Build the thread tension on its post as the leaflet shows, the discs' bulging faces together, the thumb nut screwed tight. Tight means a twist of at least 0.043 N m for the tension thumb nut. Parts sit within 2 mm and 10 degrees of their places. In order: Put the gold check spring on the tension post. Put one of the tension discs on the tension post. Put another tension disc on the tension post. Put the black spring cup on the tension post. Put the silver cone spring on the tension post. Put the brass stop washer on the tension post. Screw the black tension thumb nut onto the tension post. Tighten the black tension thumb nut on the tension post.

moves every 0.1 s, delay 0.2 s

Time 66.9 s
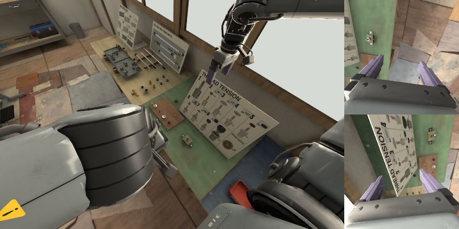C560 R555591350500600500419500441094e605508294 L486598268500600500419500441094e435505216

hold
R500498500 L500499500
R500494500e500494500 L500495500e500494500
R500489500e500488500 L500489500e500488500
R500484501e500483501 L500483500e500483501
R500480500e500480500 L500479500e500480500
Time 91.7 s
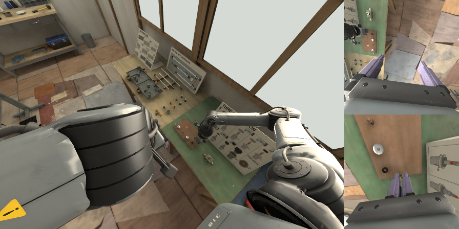C560 R549708314500600500579500561010e615605304 L481601269500600500420500440094e430507216

R520478462
R521490458
R520497460
R517500466
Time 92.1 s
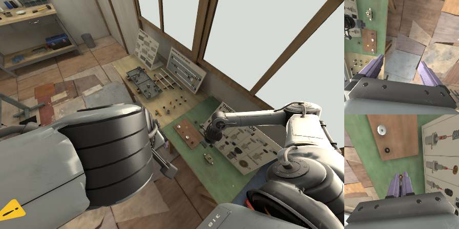C560 R555697301500600500580499560010e621597303 L481601269500600500420500440094e430507216

R514501473500501500500
R511501479
R507502486
R504502491499500501500
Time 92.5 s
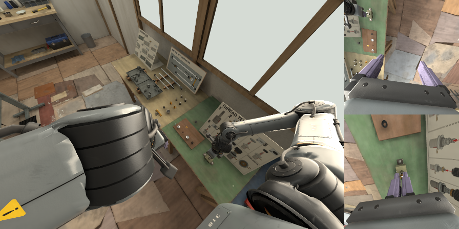C560 R563697286501600501580499559010e627591300 L481601269500600500420500440094e430507216

R502501497
hold
hold
hold
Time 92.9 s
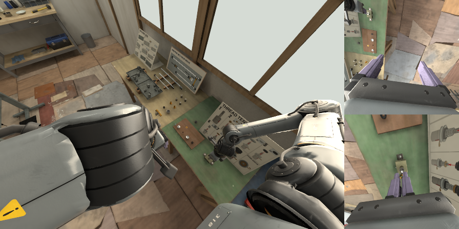C560 R564698284500600500580500559010e628589299 L481601269500600500420500440094e430507216

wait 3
R500504500
R500508499
R500509499
R501507500
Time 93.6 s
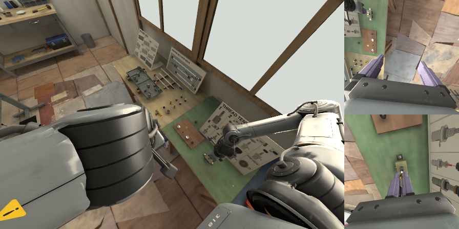C560 R564699284500600500580500559010e628590299 L481601269500600500420500440094e430507216

R501506501
R500505500
R499504499
R500504500
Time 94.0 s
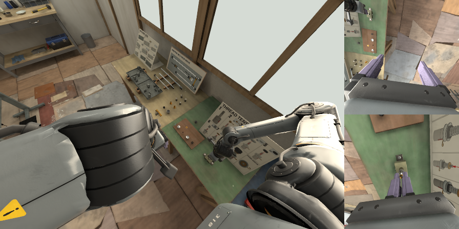C560 R564702284500600500580500559010e627592299 L481601269500600500420500440094e430507216

R500507500
R500510500
R500512500
R500511500
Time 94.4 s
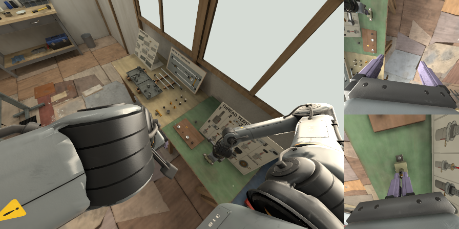C560 R564705284500600500580500559010e627593299 L481601269500600500420500440094e430507216

R500508500
R500505500
hold
hold
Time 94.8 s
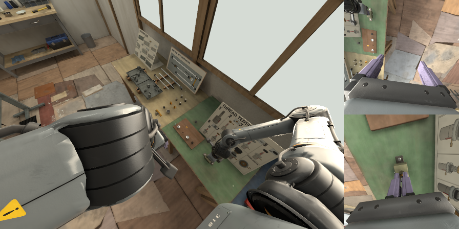C560 R564709284500600500580500559010e626596298 L481601269500600500420500440094e430507216

hold
R500500500500500499510
hold
hold
hold
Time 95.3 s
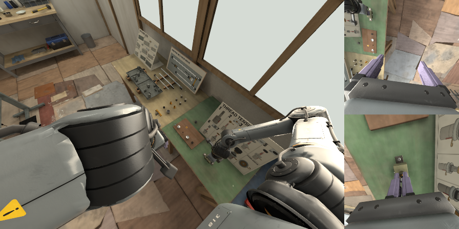C560 R564709284501600500580500559010e626597298 L481601269500600500420500440094e430507216

hold
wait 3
R500495500
R499488501500500500517
R496479505
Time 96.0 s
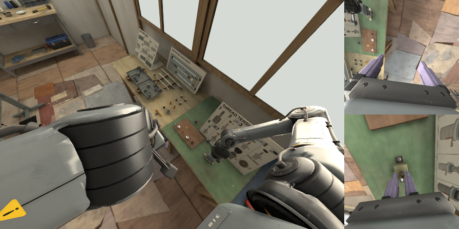C560 R564709284501600500580500559020e626597298 L481601269500600500420500440094e430507216

R492474511
R481480523
R471490535
R465497540500500500500e475522514
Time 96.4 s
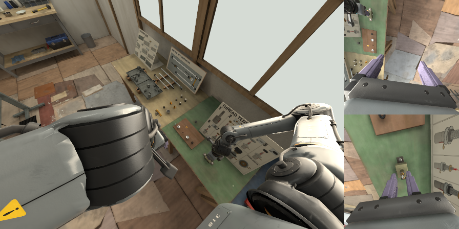C560 R562701286500600500580500559034e626593300 L481601269500600500420500440094e430507216

R465500541e472523514
R465500542
R465500541
R464500541e465510518
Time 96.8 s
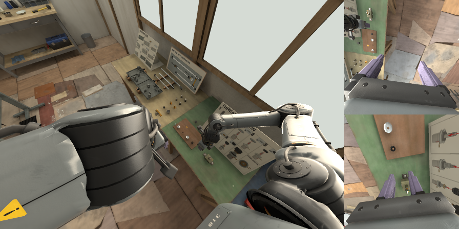C560 R548699303500600500580500559037e617602305 L481601269500600500420500440094e430507216

R465500541e462499523
R465500542e461495523
R465501541e460495520
R466503540e460497516
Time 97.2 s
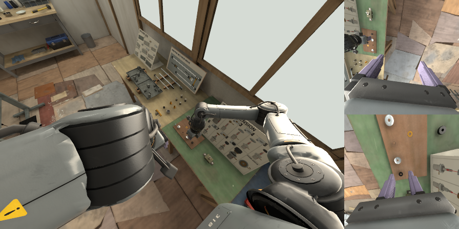C560 R531699323500600500580500559037e597606315 L481601269500600500420500440094e430507216

R468507538e461501511
R474514531
R480519523
R489522513
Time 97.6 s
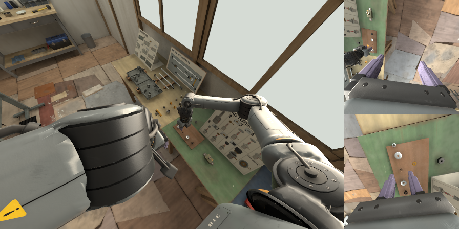C560 R516701341500600499580500559037e579607320 L481601269500600500420500440094e430507216

R496521506
R500516501
R500510500
hold
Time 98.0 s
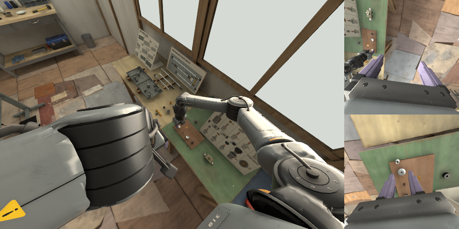C560 R512709346501600499580500559037e573610319 L481601269500600500420500440094e430507216

hold
hold
hold
hold
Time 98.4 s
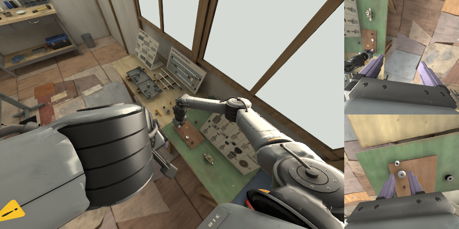C560 R512711346500600500580500559037e572611319 L481601269500600500420500440094e430507216

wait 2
R500504500500500500493
R500507499
R500508499
R500507500
R500506500
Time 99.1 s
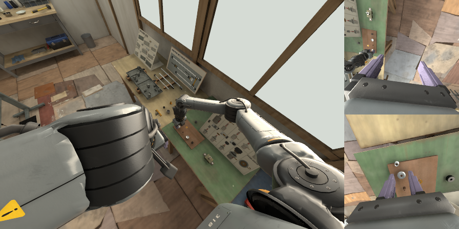C560 R512714345500600500580500559031e571612318 L481601269500600500420500440094e430507216

R500504500
R500502500
hold
hold
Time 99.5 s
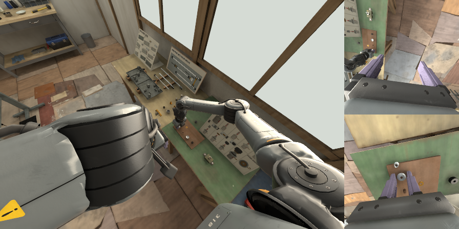C560 R512716346500600500580500559030e571612318 L481601269500600500420500440094e430507216

R500500500500499500492
hold
hold
hold
hold
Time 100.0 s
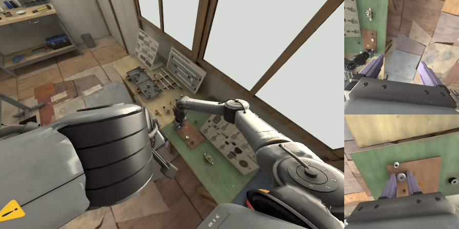C560 R512716346500600500580500560024e571612318 L481601269500600500420500440094e430507216

hold
R500500500500500500497
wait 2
R500495500
R500488499
R501478499
R504469496
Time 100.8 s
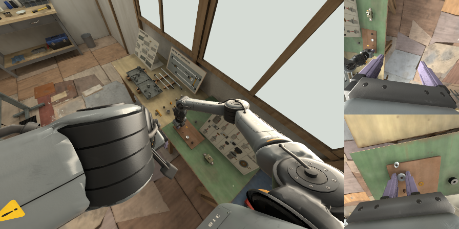C560 R512715345500600500580500560024e571612318 L481601269500600500420500440094e430507216

R512465487
R520466476
R527475468e538481500
R532486462e538482497
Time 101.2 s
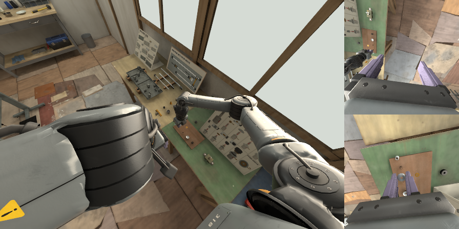C560 R514703343500600500580500560024e579607320 L481601269500600500420500440094e430507216

R535495459e538488492
R535499458
R534501459
R534501460
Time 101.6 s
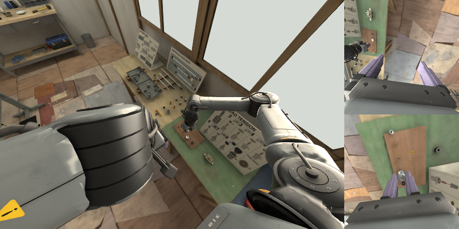C560 R527695327500600501580499560024e595600318 L481601269500600500420500440094e430507216

R535500459
R534500459
R533500461
R531500463
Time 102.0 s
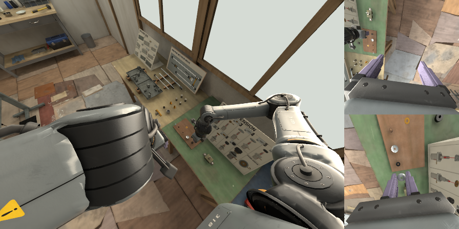C560 R545695307500600500580500560024e613595311 L481601269500600500420500440094e430507216

R528500467
R524501472
R519501478
R515501483
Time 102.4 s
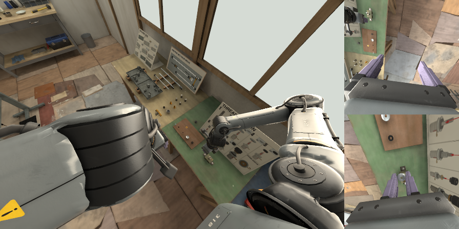C560 R558695291500600500580500560024e622589305 L481601269500600500420500440094e430507216

R510502489
R505502493
R502501497
hold
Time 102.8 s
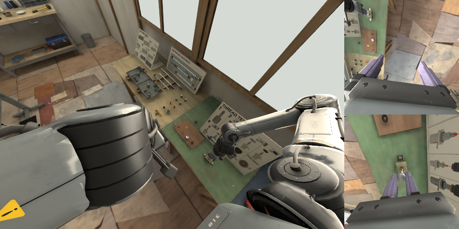C560 R563696285500600500580500560024e625586303 L481601269500600500420500440094e430507216

hold
hold
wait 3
R500504500
R500508500
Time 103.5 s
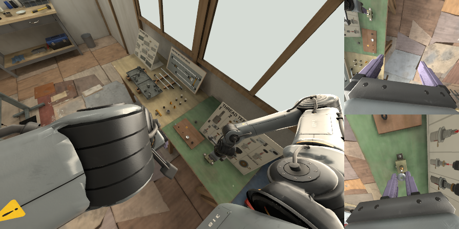C560 R564696284500600500580500560024e626586303 L481601269500600500420500440094e430507216

R500510499
R500511500
R500512500
R500510500
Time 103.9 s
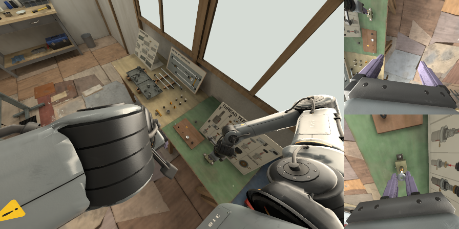C560 R564699284500600500580500560024e625588303 L481601269500600500420500440094e430507216

R500507500
R500505500500501501500
R500505500
R500505500
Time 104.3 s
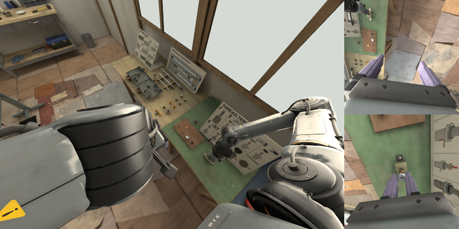C560 R564703284500600500580500560024e624590303 L481601269500600500420500440094e430507216

R499506500
R500508500
R501510500
R500511500
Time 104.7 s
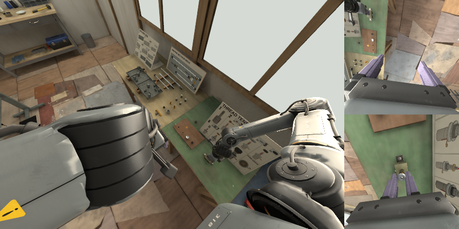C560 R564706284500600500580500559024e624591303 L481601269500600500420500440094e430507216

R499508500
R500505500
hold
R500501500
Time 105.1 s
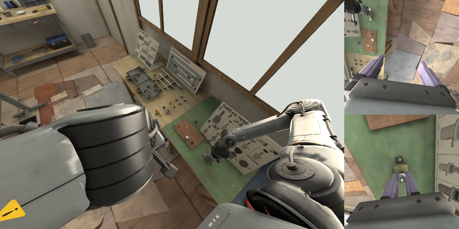C560 R564710284500600500580500559024e623594303 L481601269500600500420500440094e430507216

hold
hold
R500500500500500500510
hold
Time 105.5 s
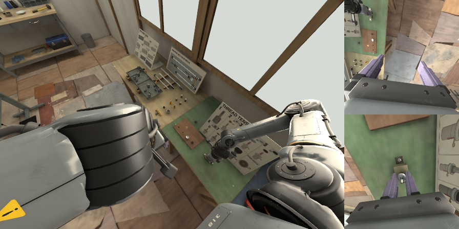C560 R564710284500600500580500559024e623594303 L481601269500600500420500440094e430507216

hold
hold
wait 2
R500495500
R500488501500500500503
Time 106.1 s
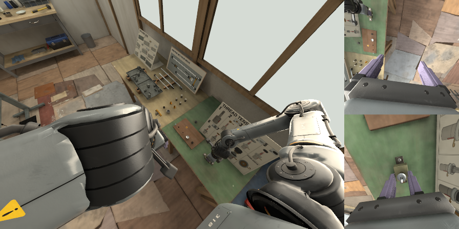C560 R564710284500600500580500559034e623594303 L481601269500600500420500440094e430507216

R498479503
R494473506
R483478518
R472487531
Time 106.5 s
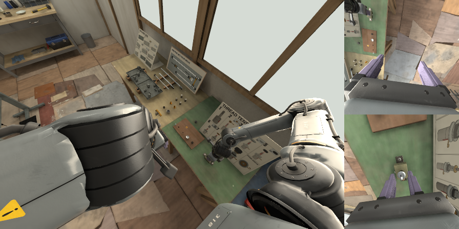C560 R563705285499600500580501559034e624591303 L481601269500600500420500440094e430507216

R465494538
R465499539
R465501539
R464501539e468514516
